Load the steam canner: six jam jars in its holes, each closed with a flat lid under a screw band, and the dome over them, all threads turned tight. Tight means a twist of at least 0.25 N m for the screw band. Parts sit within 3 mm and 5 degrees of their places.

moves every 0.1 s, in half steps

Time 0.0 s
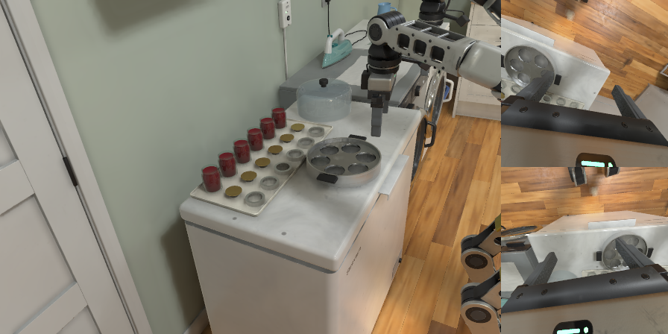C532 R622620556500600500461500408110e677577601 L565618470500600500461500408110e607574413

hold
B500500503
B500500509
B500500518
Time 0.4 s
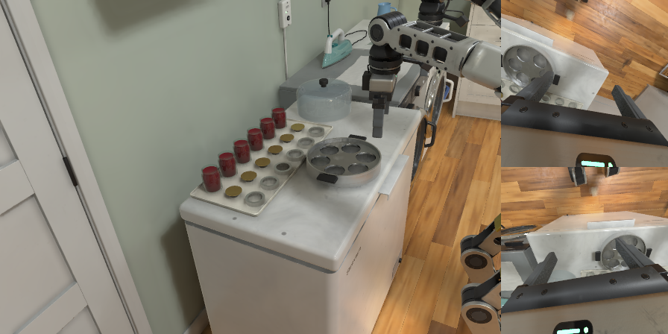C532 R620620555500600500463500407110e676577601 L565618468500600500463500407110e608574412

B500500528
R500500498 L500500498 B500500538
B500500546
L501500498 B500500553
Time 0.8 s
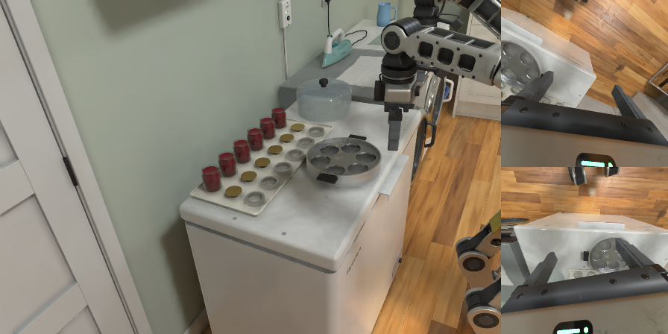C532 R613620545500600500475500403110e664577598 L569618452500600500475500403110e617574402

L501500498 B500500559
R500500498 B500500565
B500500571
B500500575
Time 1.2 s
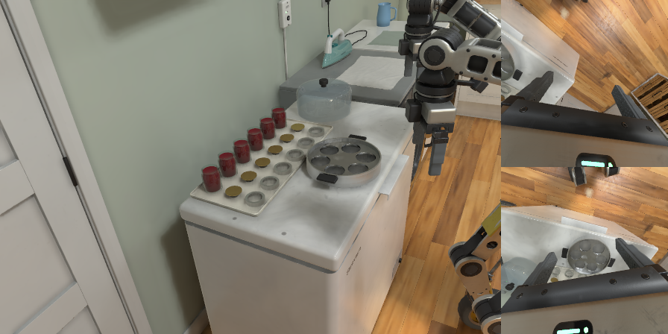C532 R602620527500600500495500400110e642577589 L579618427500600500495500400110e635574388

B500500578
B500500579
B500500580
B500500579
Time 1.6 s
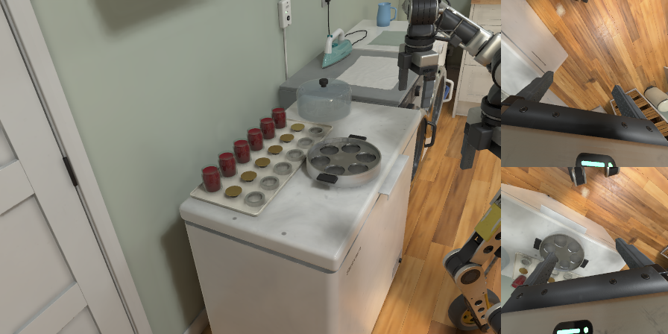C532 R596620503500600500519500402110e619577573 L597618400500600500519500402110e661574377

B500500578
B500500575
B500500571
L500500500 B500500566
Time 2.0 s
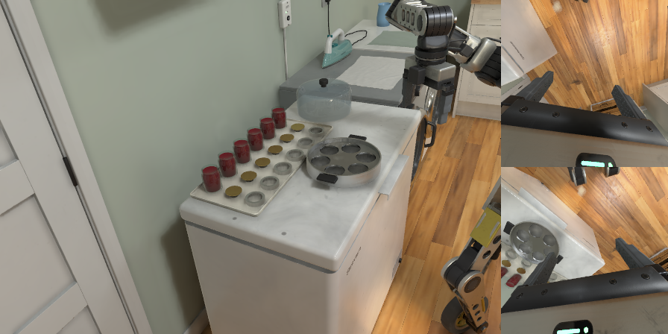C532 R595620480500600500541500409110e601577554 L619618380500600500541500409110e687574372

B500500561
B500500554
B500500547
B500500539
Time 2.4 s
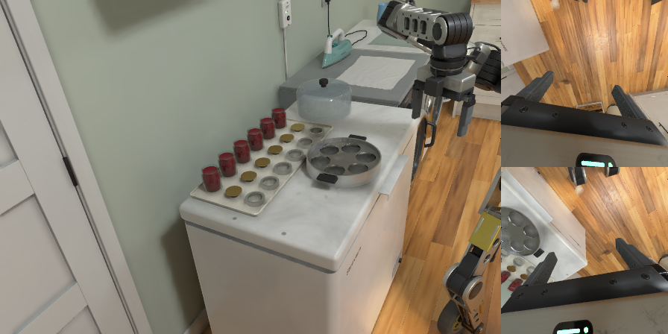C532 R597620464500600500555500416110e592577537 L637618369500600500555500416110e707574372

R499500502 L498500500 B500500530
B500500520
L499500502 B500500511
L499500502 B502500504
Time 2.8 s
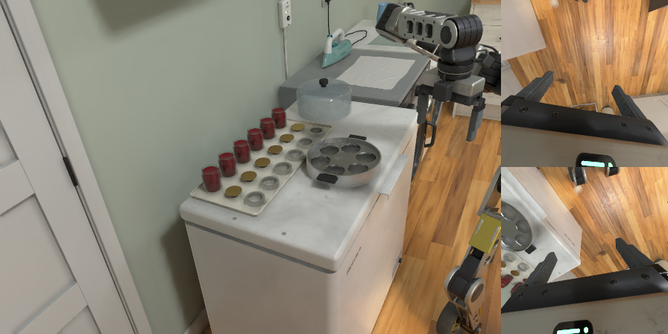C532 R598620459500600500559500420110e588577530 L643618367500600500559500420110e714574373

B510500500
B522500499
B534500500
R495502497 B544500500
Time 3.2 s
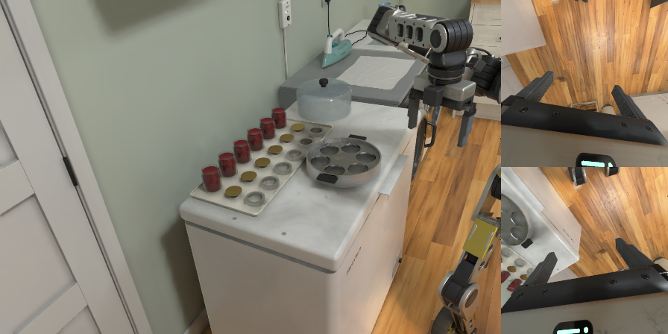C532 R589620453500600500559500419110e582577525 L634618360500600500559500419110e707574368

B552500500
B558500500
B563500500
B564500499
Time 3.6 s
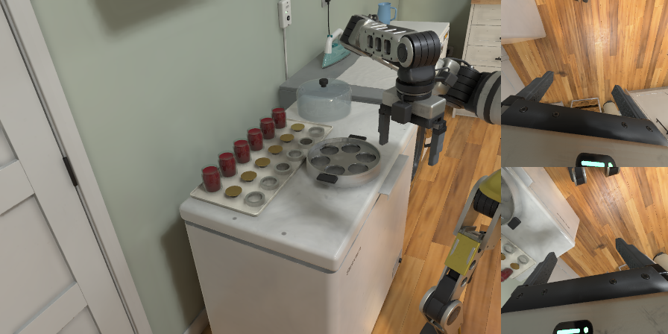C532 R568620437500600500559500419110e561577510 L613618345500600500559500419110e687574353

B563500499
B560500500
B555500500
B547500500
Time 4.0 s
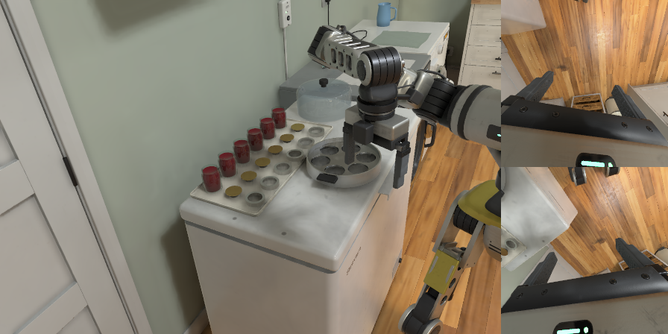C532 R547620422500600500559500419110e540577494 L592618329500600500559500419110e665574337

B538500500
B527500500
B515500500
B505500498
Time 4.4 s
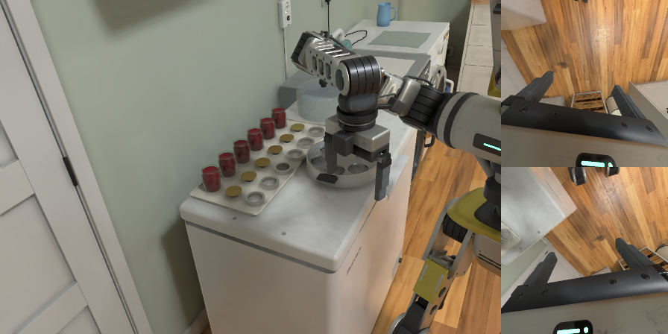C532 R539620416500600500559500419110e530577487 L583618323500600500559500419110e655574330

B500500490
B499500477
L496500501 B500500463
R499500502 B500500452
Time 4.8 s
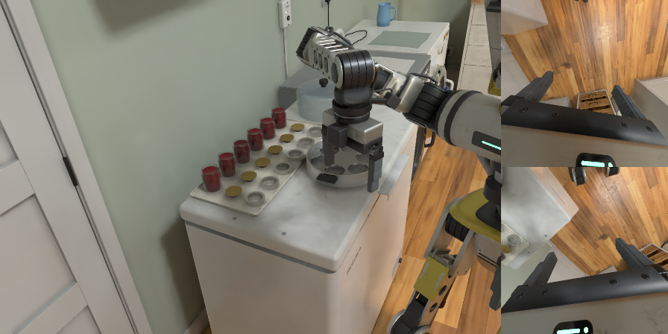C532 R537620425500600500552500415110e533577494 L574618328500600500552500415110e647574329

B500500442
R500500502 B501500434
L499500502 B501500429
B500500426
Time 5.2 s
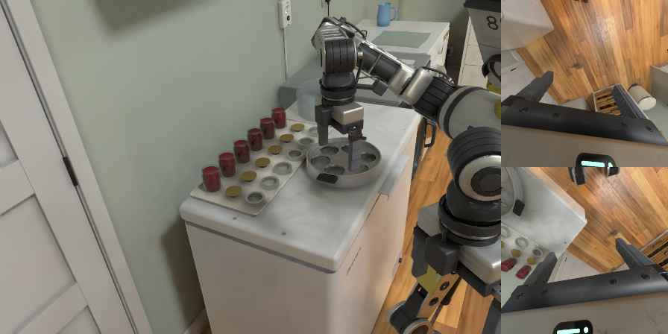C532 R535620445500600500534500406110e544577513 L551618344500600500534500406110e624574329

R500500502 B500500426
B500500429
B500500434
L500500498 B500500442
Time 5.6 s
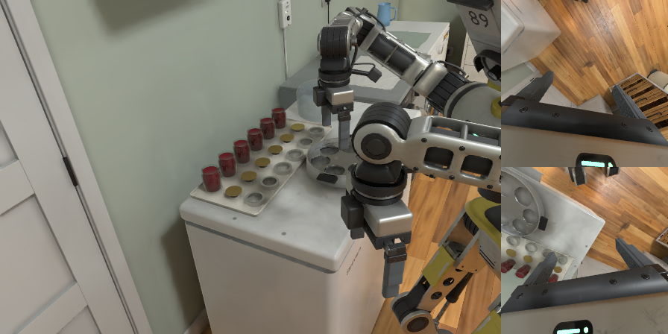C532 R538620467500600500513500401110e562577532 L532618364500600500513500401110e600574335

B500500452
R500500498 L501500498 B500500463
B500500475
L501500498 B500500488
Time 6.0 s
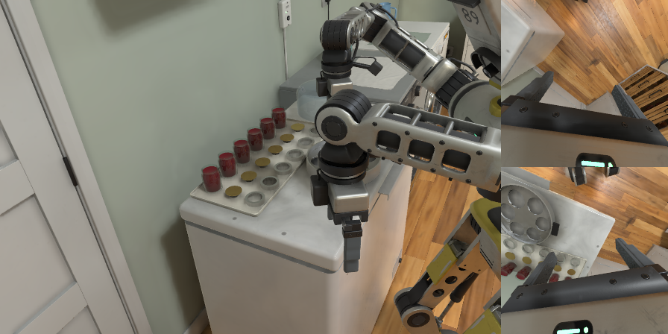C532 R541620477500600500503500400110e573577540 L524618375500600500503500400110e587574340

R500500498 L501500498
hold
hold
R500500500
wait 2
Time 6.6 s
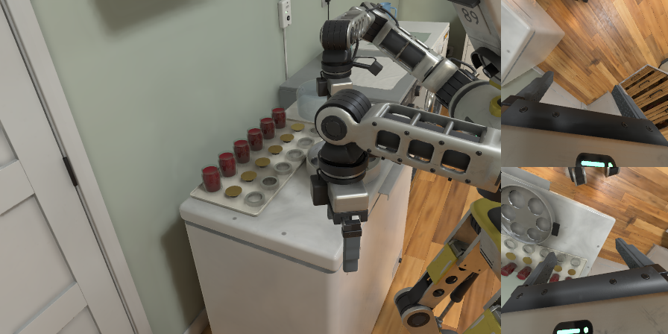C532 R541620477500600500503500400110e573577540 L525618375500600500503500400110e587574340

R496502501500502500500
R480508501497510503500
R447524503489526507500e485530508
R418538508484542510500e479548514
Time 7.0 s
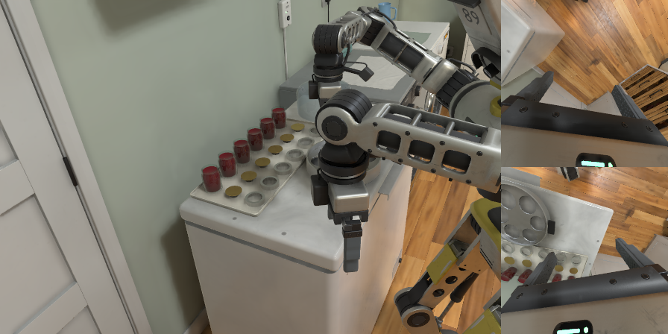C532 R533624477496600495489495401110e571580541 L525618375500600500503500400110e587574340

R407548517483550513500e479554516
R420544518486544512500e485548514
R450528515492528508500e492530508
R481512507e497512505
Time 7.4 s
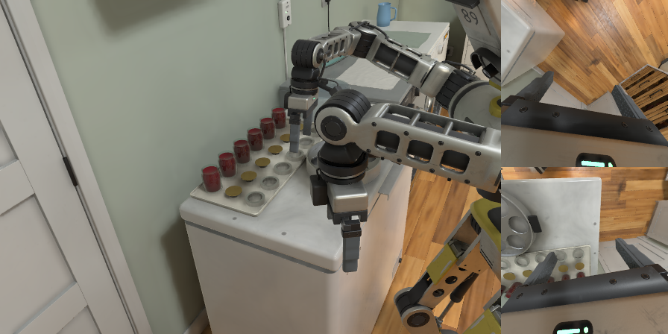C532 R518632480488599489464485408110e568589543 L525618375500600500503500400110e587574340

R496502501
hold
R500500500500500500500
R497504505500508498500 L500504508501496496500
R485520522498538492500 L503520543502480485500
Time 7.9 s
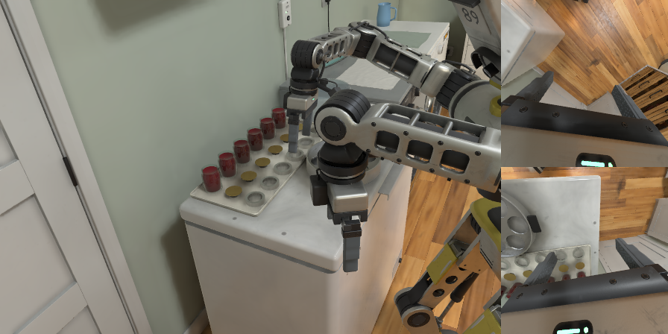C532 R518632481488599489461485409110e568590544 L525618375501600500504500400110e586574340

R471540542495570487500 L502538580503460470500
R463554557492590484500 L501550611509448461500e431506569
R457556560488600485460 L501556628516440457480e431520569
R457556558486602487460 L503558633520436456500e437534559
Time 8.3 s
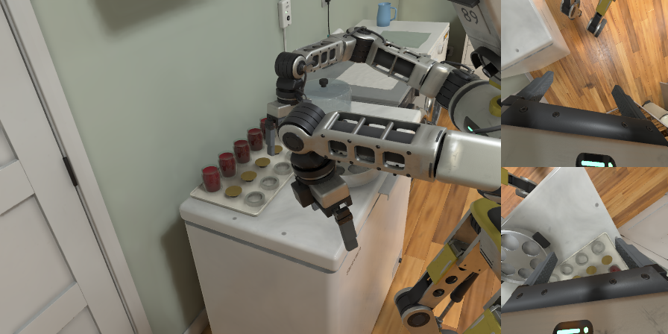C532 R511642492492599489414488451095e568594546 L525628398526596512540500408104e572576353

R456556556483602490474 L499558636527436458500e445546545
R455556557482602494500 L496558639532438463500e457552527
R453556559481602499500 L494556640537436466500e466556513
R453556559480602501500 L490554639540436471500e473558501
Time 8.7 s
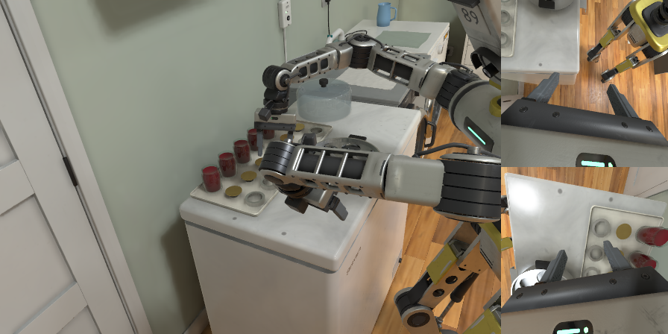C532 R500655504487598483404492528069e570600550 L525641428539579548578500437090e562587361

R451556560481602505500 L485554638544436477500e480562493
R449556560482602511500 L483552636547434482500e483570488
R450556562485604512500 L480552635548434488500e483586490
R452556564487604516500 L478552633550436494500e482608501
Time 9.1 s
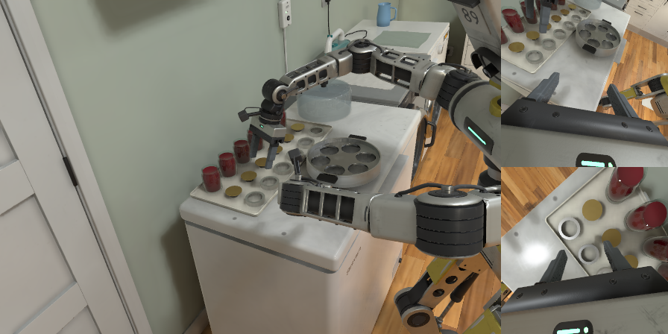C532 R490667518469594487453496588069e572605554 L521653458517552584598500481090e557602361

R454554563490598517500e500506498 L478550625549438500500e486630512
R463544551494578516500e489508490 L480544602542444504500e497640519
R474534535497560513500 L483538581535454508500
R479528530499550511500 L484534576529458509500
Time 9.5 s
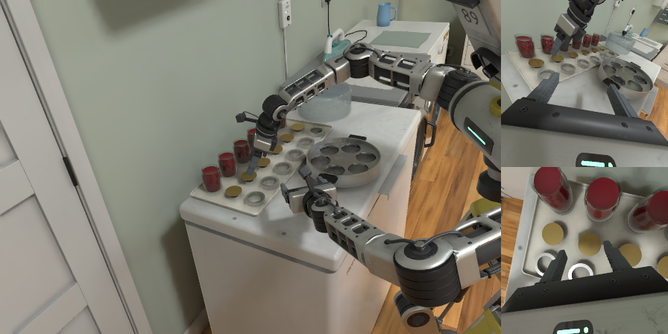C532 R482678530456590506512500599069e570608552 L518663482480522595598499520090e556632366

R486526518500532506500 L481546587523464509500
R496526507 L483560603517474508500
R500516500 L488566598510486506500
R502506500 L493562578503494503500
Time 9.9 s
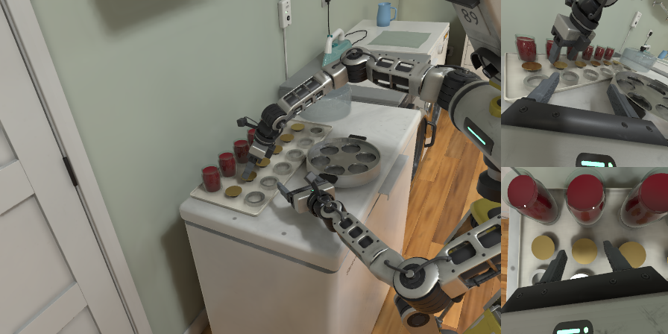C532 R480683532455588512526501596069e568610550 L515675503462509592592499538090e566661388

L497538544
L498514515
hold
hold
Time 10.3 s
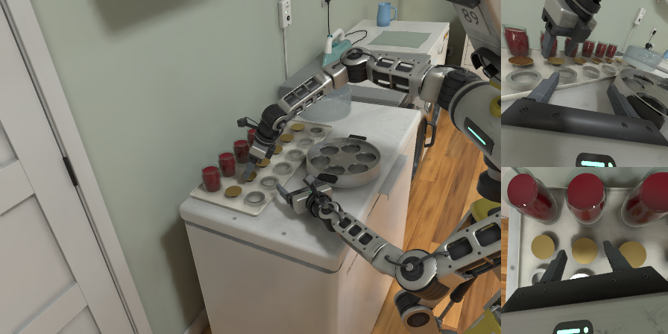C532 R480683532455588512526500597069e568610550 L514680509461509592592500539090e569664396

R496514499
R493526498
R495522497 L500500498
hold
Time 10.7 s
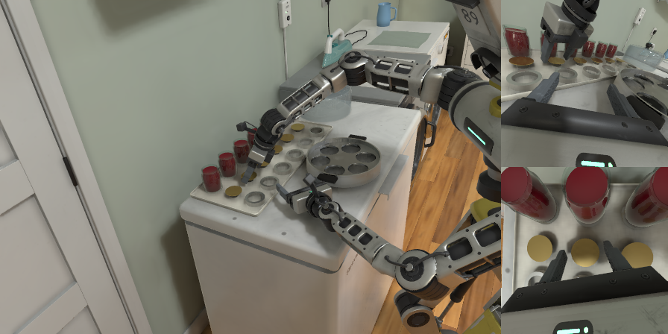C532 R479687532455588512526500597069e567612549 L514680509461509592592500539090e569664396

R500502500
R500500500500500500471
hold
R500500500
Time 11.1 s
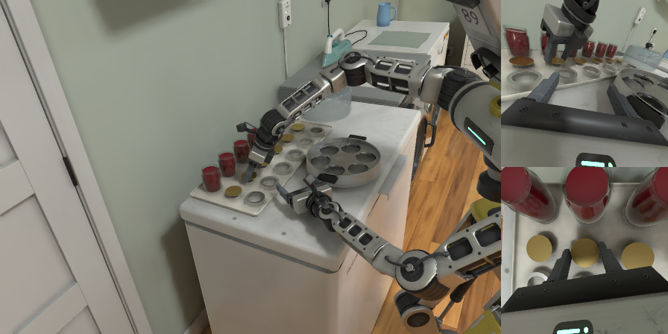C532 R479687532455588512526500597051e567612549 L514680509461509592592500539090e569664396

hold
R500498500
R500486500
R499468502
R493446506
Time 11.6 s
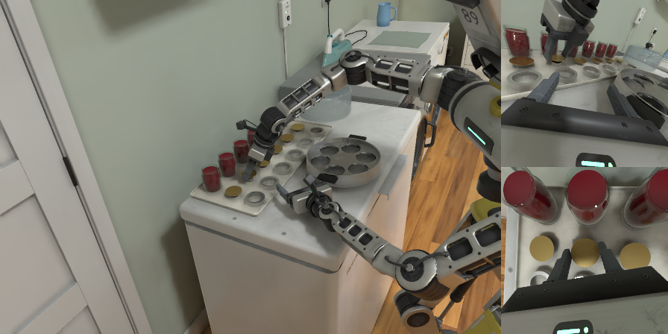C532 R479683532455588512526500597051e567611550 L514680509461509592592500539090e569664396

R487432507
R487436507
R491452506
R495464503
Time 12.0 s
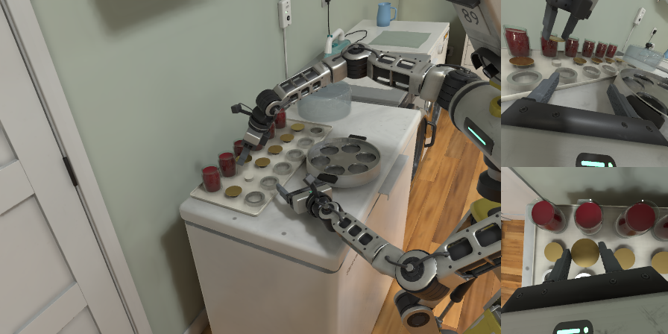C532 R477670533455588512526500597051e568606550 L514680509461509592592500539090e569664396

R498474500
R500486500
hold
hold
hold
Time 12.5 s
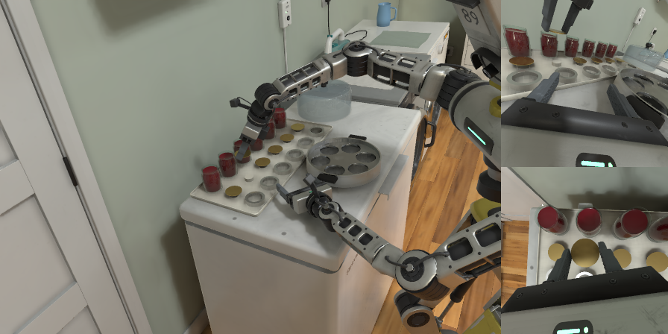C532 R476667533455588512526500597051e568605550 L514680509461509592592500539090e569664396

R473502517e483500482
R445506535
R432508540
R437508537
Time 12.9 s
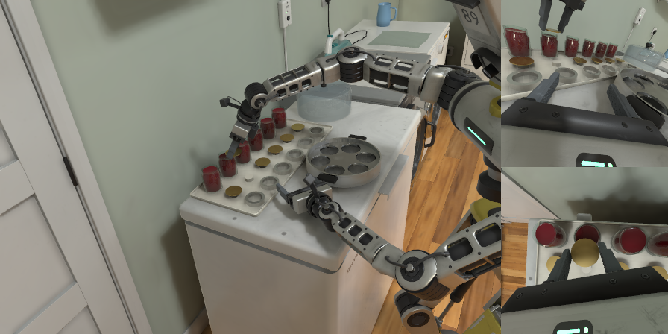C532 R467668539455589512526501597051e562608543 L514680509461509592592500539090e569664396

R462508522
R487510507
R499508502
R502506500500500500519
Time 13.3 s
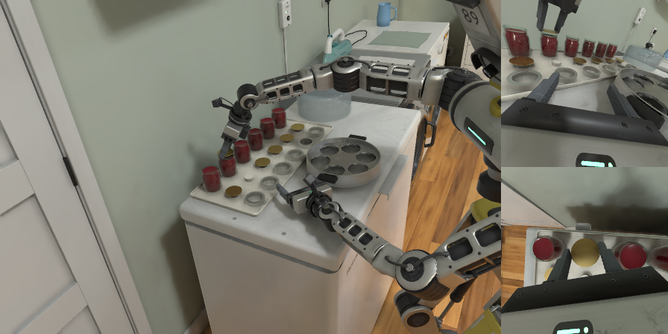C532 R462669542455588512526500597051e558611538 L514680509461509592592500539090e569664396

hold
hold
hold
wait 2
R504528499
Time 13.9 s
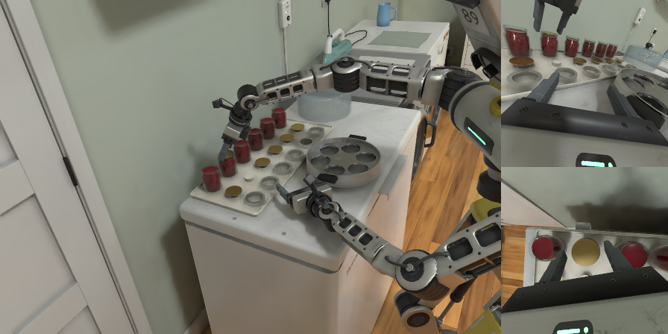C532 R462670542455588512526500597070e558611538 L514680509461509592592500539090e569664396

R510550498
R508542498
R502516500500500500478
R500504500
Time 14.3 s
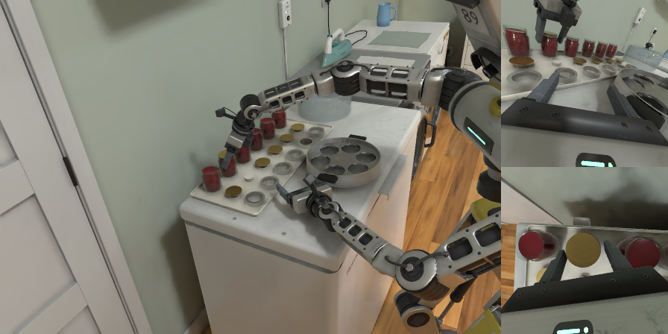C532 R463677542455588512526500597070e559614539 L514680509461509592592500539090e569664396

hold
hold
R500498500
R502482500
R509462496500498500500
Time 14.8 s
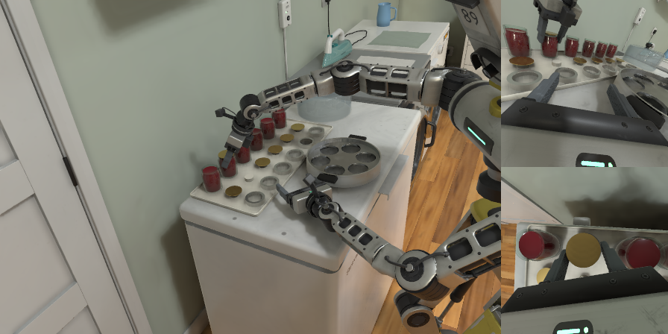C532 R464677542455589512526500597059e559614539 L514680509461509592592500539090e569664396

R528444481500492502500
R554440460500488502500
R575436446500484500500
R591436436500480500500
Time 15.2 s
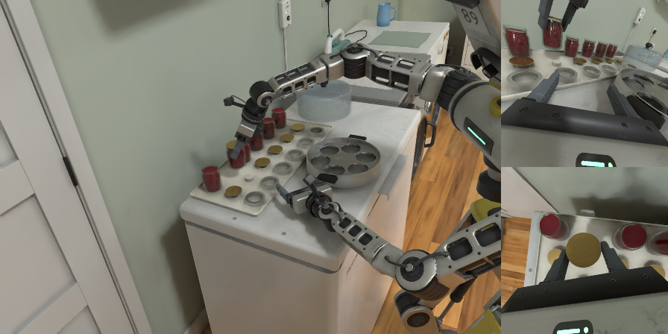C532 R474664534454588509518500598059e568605550 L514680509461509592592500539090e569664396

R598440430500480500500
R599448427498480500500e558472541
R601458427498480499500
R603474427500480498500
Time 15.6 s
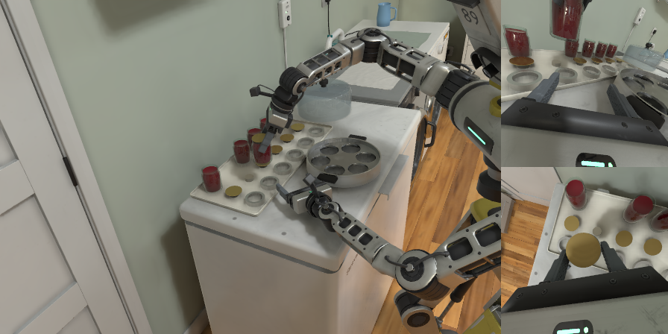C532 R496653519453588501503500600059e581599559 L514680509461509592592500539090e569664396

R591500434500482500500
R575526446500484500500
R556562459500484498500
R538590472500482498500e501522506
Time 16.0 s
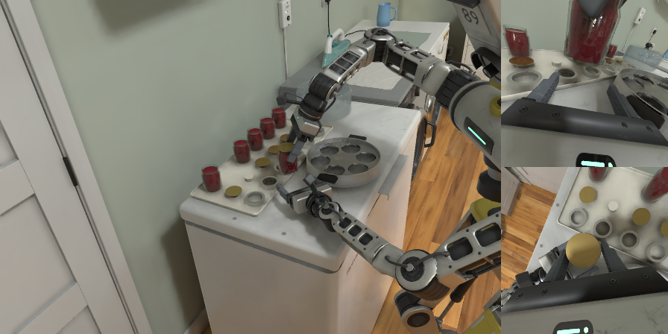C532 R513659507453588495490500600059e586602563 L514680509461509592592500539090e569664396

R523592484500484500500
R512578491498488500500
R505554497
R500532500500498500500
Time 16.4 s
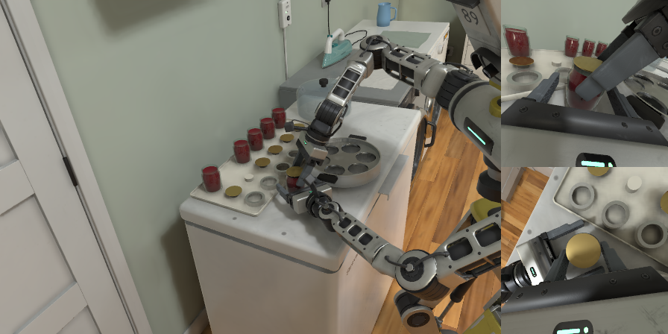C532 R516677505454588491481501598059e585607563 L514680509461509592592500539090e569664396

R500514498
R500506500500500500510 L500500500500500500460
L500500500500500500460
L500500502500500500476
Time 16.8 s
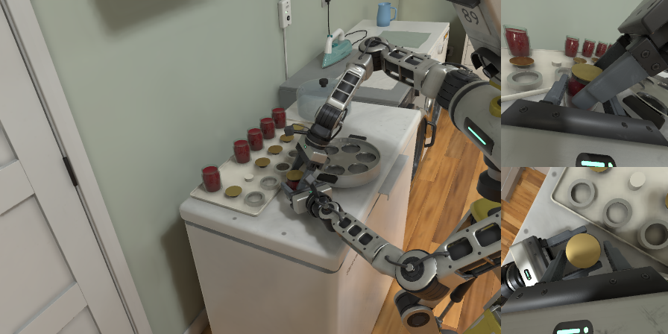C532 R516679505454588491481500598069e584607563 L514680509461509592592500539059e569664396

hold
hold
L500500500
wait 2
R500474500
R500448500502494500500
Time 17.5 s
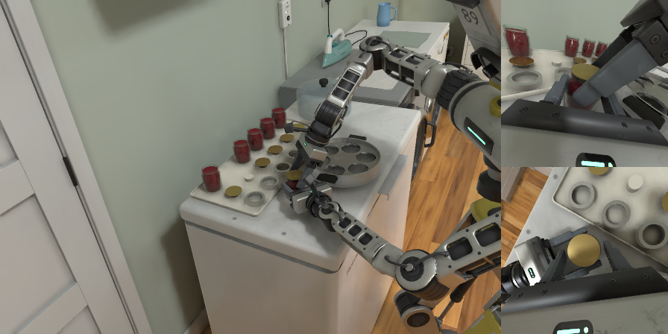C532 R516675505454588491480500598069e585607563 L514680509461509592592500539059e569664396

R495444503504470493500
R487452507505446486500
R481460513506432484504
R472474521511426485500e475482482
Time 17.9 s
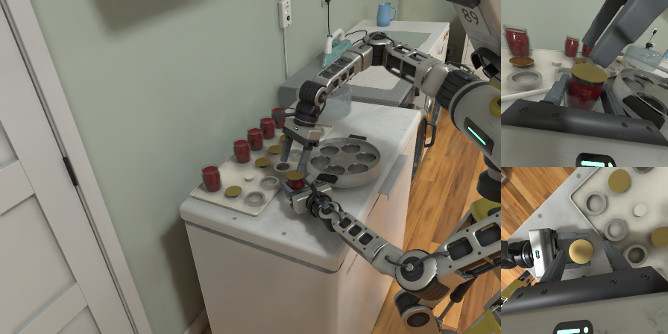C532 R513665507470593479443500582073e586604563 L514680509461509592592500539059e569664396

R464488530513422484500e458496473
R459500535517416485500e446512466
R458518539522410488500e437514456
R456534540523404492500e435512446
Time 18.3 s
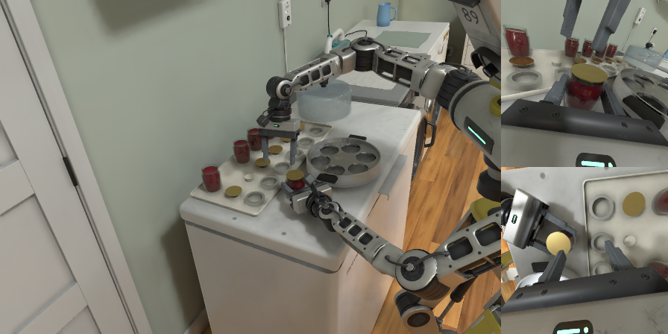C532 R504667515494598480405500531073e575605556 L514680509461509592592500539059e569664396

R458548539526398496500
R467560533527400501500
R479564524526406506500
R489556515520428507500
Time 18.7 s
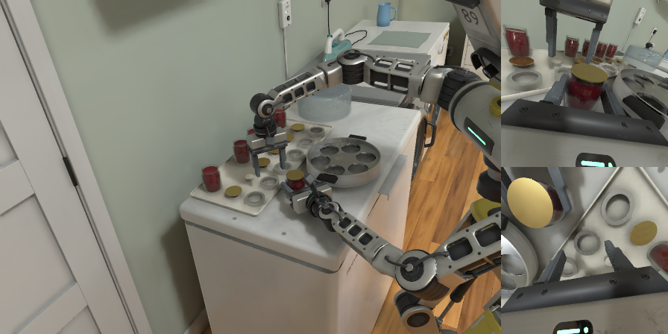C532 R498679521502600498408501460073e564609546 L514680509461509592592500539059e569664396

R494540508509464504500
R499524502
R500510500
hold
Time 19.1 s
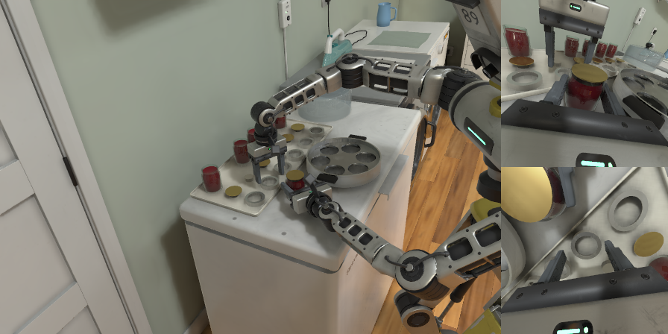C532 R497684521501600500412501452073e563612545 L514680509461509592592500539059e569664396

hold
R498520499
R495536497
R498528499
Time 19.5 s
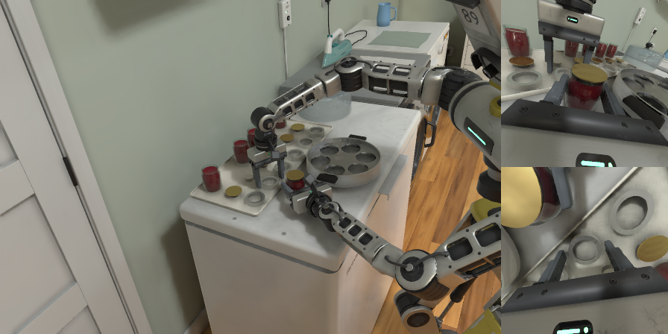C532 R497689521501600500412501452073e562614544 L514680509461509592592500539059e569664396

R498510500500500502474
hold
hold
R500500500
R500496500
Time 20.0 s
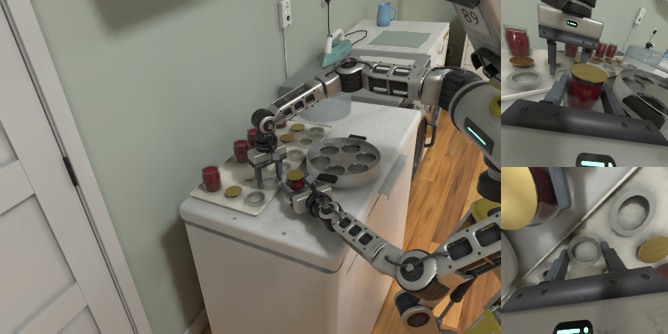C532 R497689521500600500412500452059e562614544 L514680509461509592592500539059e569664396

R500476500500492500500
R502452500500476500500
R507430494500444500500e508462508
R515416486500412498500
